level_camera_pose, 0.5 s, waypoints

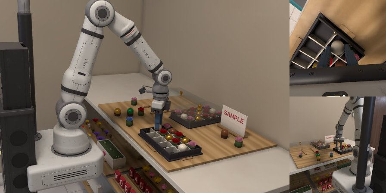R 96 561 1319, 0 100 0, 30 0 95, 32. Base. Camera 1404, 2 31 95, 100 -6 0
R524640580500600500530500595032 B500500500

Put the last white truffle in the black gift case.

R524642580500600500530500596028
